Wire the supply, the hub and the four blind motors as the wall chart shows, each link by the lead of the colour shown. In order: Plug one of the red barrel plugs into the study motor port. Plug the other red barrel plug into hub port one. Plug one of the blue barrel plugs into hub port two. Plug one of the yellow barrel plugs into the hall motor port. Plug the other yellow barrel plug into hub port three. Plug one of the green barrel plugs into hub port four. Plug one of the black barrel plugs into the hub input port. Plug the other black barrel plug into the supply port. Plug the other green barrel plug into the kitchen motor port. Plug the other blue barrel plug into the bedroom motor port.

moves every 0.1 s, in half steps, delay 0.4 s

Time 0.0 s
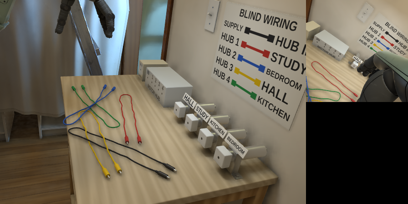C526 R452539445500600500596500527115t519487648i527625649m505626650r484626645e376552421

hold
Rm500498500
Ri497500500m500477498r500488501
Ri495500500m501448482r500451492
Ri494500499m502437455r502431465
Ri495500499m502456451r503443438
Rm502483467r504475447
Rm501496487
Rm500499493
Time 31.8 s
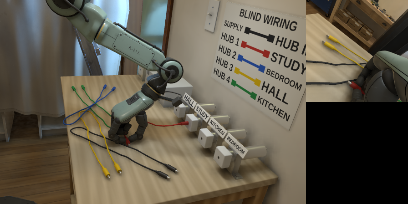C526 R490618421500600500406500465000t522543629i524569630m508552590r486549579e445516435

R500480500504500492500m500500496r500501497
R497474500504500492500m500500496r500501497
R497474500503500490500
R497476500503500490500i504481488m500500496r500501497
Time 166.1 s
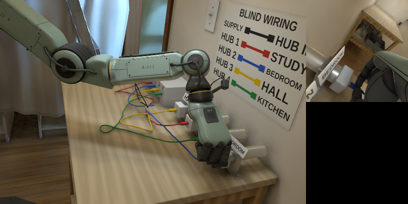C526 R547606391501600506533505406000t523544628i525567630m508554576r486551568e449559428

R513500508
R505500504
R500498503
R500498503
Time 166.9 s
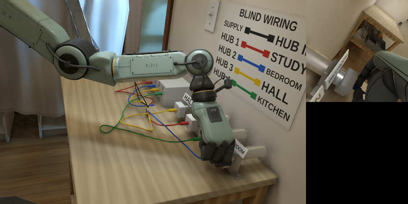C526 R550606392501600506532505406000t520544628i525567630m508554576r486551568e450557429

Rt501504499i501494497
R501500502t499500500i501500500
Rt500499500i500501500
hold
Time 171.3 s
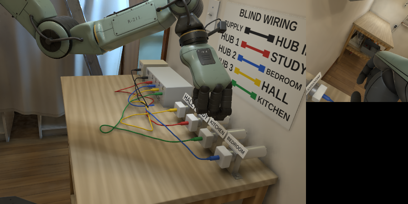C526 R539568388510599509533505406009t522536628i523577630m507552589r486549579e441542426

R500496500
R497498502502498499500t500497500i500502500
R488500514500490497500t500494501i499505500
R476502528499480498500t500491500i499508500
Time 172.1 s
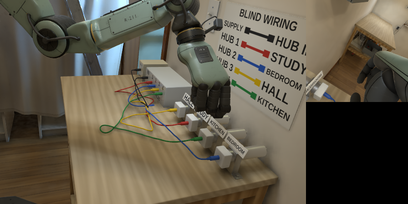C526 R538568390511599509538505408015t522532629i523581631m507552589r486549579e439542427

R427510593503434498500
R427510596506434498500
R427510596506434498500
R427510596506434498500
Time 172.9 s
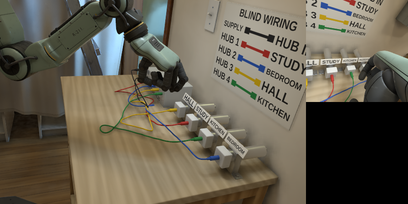C526 R510571426505598518595501468030t521522630i521591632m507552589r486549579e409564434

R448506570508450501500
R465504547506466501500
R482502526504482502500
R494502509
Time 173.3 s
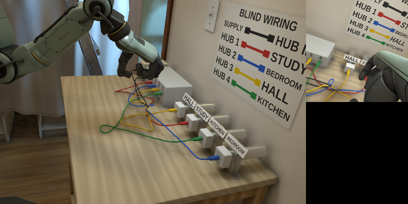C526 R493573447496598521599500516030t521522630i521591632m507552589r486549579e399568436

hold
R500500500
hold
hold
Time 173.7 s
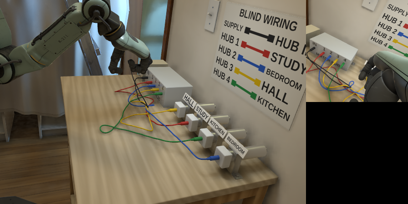C526 R486573456492597523593499537030t521522630i521591632m507552589r486549579e396569437

hold
hold
hold
hold
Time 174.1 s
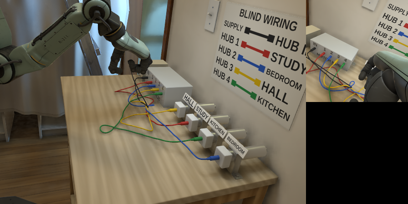C526 R486574456491597523593500537030t521522630i521591632m507552589r486549579e396569437

hold
hold
hold
hold
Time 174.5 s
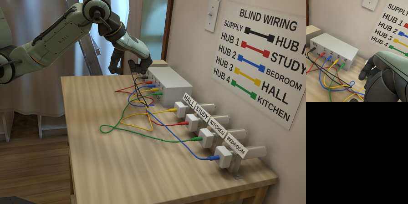C526 R486574456491597523593500537030t521522630i521591632m507552589r486549579e396569437

done
